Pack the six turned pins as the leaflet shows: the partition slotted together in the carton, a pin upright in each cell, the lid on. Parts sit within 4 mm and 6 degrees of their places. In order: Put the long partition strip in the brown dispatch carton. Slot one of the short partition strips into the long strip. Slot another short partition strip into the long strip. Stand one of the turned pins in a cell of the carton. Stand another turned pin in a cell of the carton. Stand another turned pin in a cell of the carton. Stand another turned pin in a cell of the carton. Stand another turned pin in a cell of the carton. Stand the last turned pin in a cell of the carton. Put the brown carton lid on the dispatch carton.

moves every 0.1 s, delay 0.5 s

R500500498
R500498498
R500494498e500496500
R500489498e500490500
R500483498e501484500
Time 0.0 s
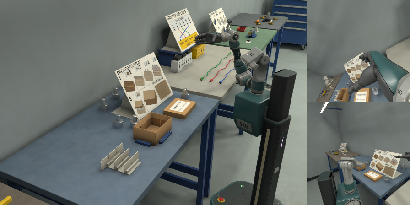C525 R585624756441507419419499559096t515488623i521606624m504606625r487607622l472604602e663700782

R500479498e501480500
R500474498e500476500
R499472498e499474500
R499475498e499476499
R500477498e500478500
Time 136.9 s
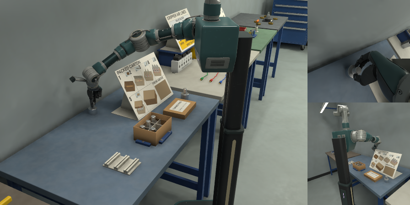C525 R415696676499599488496512599021t515527624i524564625m506563624r490542556l478542551e485607687

R502495499501503503500r500499505l500500503
R502492499501506505500r500500502l500500502
R503492498502508507500r500500502l501499503
R503493498503510508500l501500501
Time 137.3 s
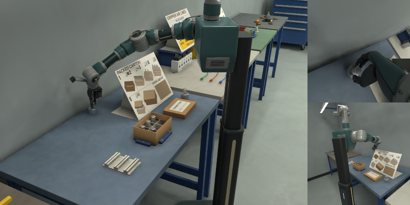C525 R415696677499599488496512599034t515522624i524571625m506571625r490541560l478540554e485607687

R503494498503510508500l501500501
R502494498503510508500
R502494498504510508500
R502494497504510508500
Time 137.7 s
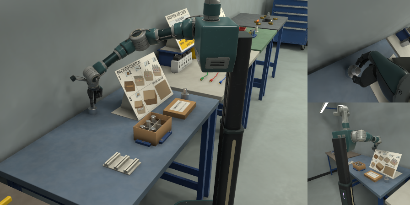C525 R415695677494599490501510599035t515522624i524571625m506571625r490540565l478539558e485606689

R502494497504510508500
R502495497504510507500
R502495497505510507500
R502495496505510507500
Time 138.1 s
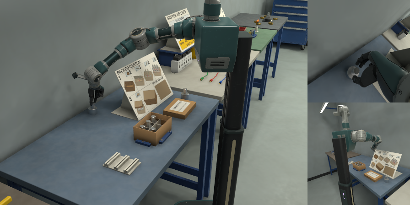C525 R415692676482598496514507599035t515522624i524571625m506571625r490540566l479539559e485605689

R502496496505509507500
R501497496504507505500
R501499497503504503500
R501499499
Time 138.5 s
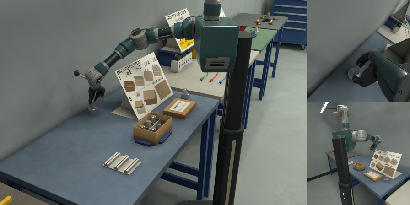C525 R415690676472596505528503596035t515522624i524571625m506571625r490540566l479539560e484605686

hold
hold
hold
R501500499i499500500
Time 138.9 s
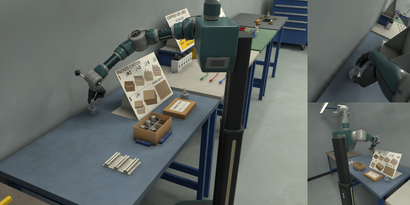C525 R415689675465593514538500592035t515522624i524571625m506571625r490540566l479539560e484606682

R502507500t500501500
R503513501t501508499i499497499m500496499r500500499l500500499
R503514501t500504500i500496500m500496500r501500500l500499500
R502509500t500508501i500491501m500491501l500500501
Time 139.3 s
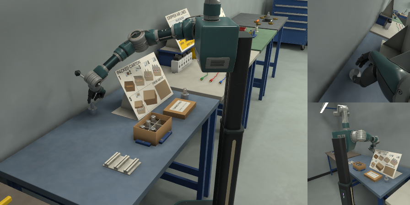C525 R415689675465592515539500592035t515522624i524571625m506571625r490540566l479539560e484606682

R502505499t500503500i500499500m500499500l500500501
R502503499t502518495i499492498m500491497r499500498l500501498
Rt500499500i500496500m500499500r499500500l500500499
Rt500507498i500496499m500496499
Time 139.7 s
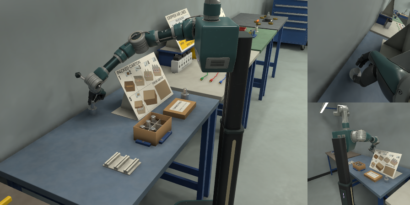C525 R415693676465592515539500592027t515527623i523569625m506568624r490540566l479539559e484609681

Rt501520493i499490497m499490496r500500498l500500498
Rt504534485i498484494m499485493l501500497
Rt504534484m499485493r500500497
R504496497t504534485i497484494m499484493r500500497l501501498
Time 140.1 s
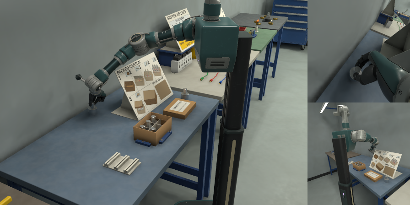C525 R415695675465592515539500592018t516531623i523564625m507564625r490540565l479539559e484610680

R508490494t504532485l501501498
R516484486t504530486m500484493r500500497l500501498
R526478477500499500500t504528488i498485494m501486493r500501497l500500498
R534475469500498500500t504525490i498486495m501487494l500500498
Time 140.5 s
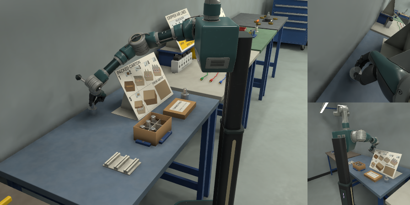C525 R415695675465592515539500592016t515532623i524562625m506563624r490540563l479539556e484610680

R538475466500497500500t503524491i498487496m500488495r500501497l500501498e496482505
R537475465500496500500t503522492i498488496l500501498
R535475465500495500500t503521492m499489495r500501498
R535474465500495500500t503520493i498489497m500490496l500501499
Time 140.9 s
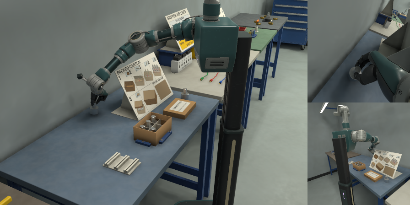C525 R420691671465592515538500592016t515533623i523563625m506563625r490540559l479540554e484606684

R537475466500495500500t503519493r500501499
R539477467500496500500r499501499e496486490
R542482469e495483484
R544486470t502518494m499491496e494479476
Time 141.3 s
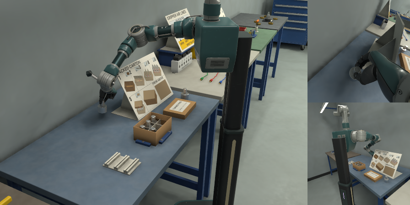C525 R434681657464592513533500594016t515532624i524563625m506563625r490541557l478541551e483599686

R547490472500502499500e496489477
R548493473500505499500e497499477
R549495474499508500500e499508478
R548497474500508500500e498500471
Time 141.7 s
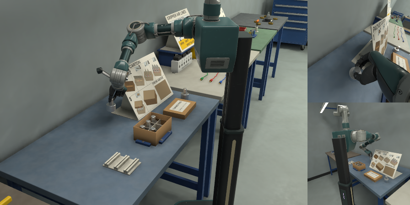C525 R449673644462592511528500596016t515532624i523564626m506563625r490542556l478542551e481593683

R548496473500507500500e499498468
R549499473500506500500e501504466
R549497473500506500500e502507470
R549499474500505499500e505525474
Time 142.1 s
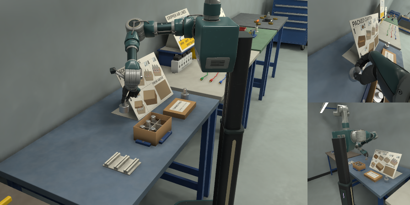C525 R468671633463592512533501594016t515532624i523563626m505562625r489543556l478542551e480592674

R548500475500504499500e509544481
R544500478e511544483
R536501482500501500500
R524502487
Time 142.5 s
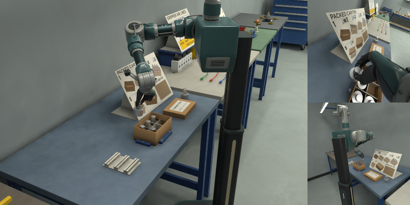C525 R487670622464592515541501591016t515532624i523563626m505562625r489543556l478542551e480593661

R512504493
R504504498
R501502500
R501500500500500500500
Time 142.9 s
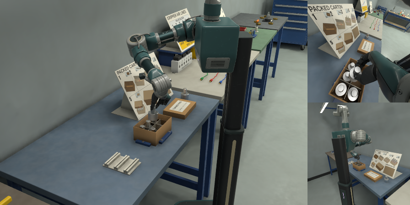C525 R504671613465592516545501589016t515531624i523563626m505562625r489543556l478542551e483608653

hold
hold
hold
hold
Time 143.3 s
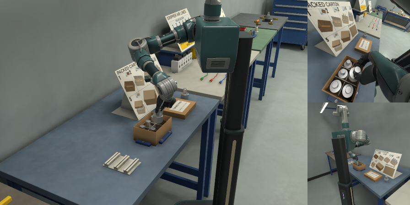C525 R506673611465592517545501589016t515532624i523563626m505562625r489543556l478542551e484610650

R501498501
R501499501
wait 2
R502498500
hold
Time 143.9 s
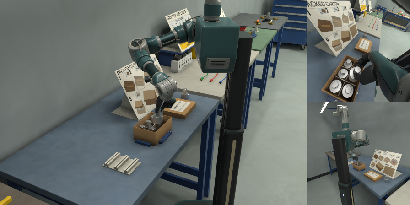C525 R506673611466592517545501589016t515531624i523563626m505562625r489543556l478542551e484610650

R502499500
R501507499500500499500e503511503
R502516499501500497500e506520504
R502522500e507521503
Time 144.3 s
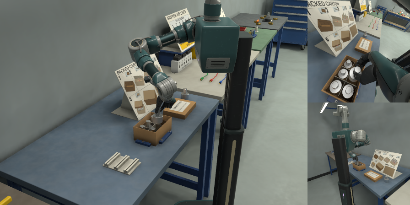C525 R506673611466592517545501589016t515532624i523563626m505562625r489543556l478542551e484610650

R501522500e507519502
R501523500e508520503
R502524500e509521503
R502524500e510520503
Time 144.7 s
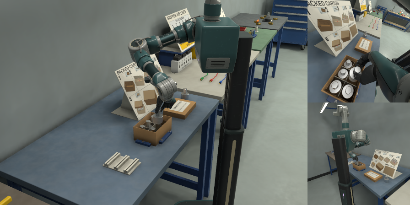C525 R507676611467593516545500589016t515532624i523563626m505562625r489543556l478542551e485614651

R502524500t502514496i499491497m501494498e509518503
R501515500t501505499i500497499m500498499e506512502
R501506500t500499500i500501500m500501500
Ri499501500m499501500
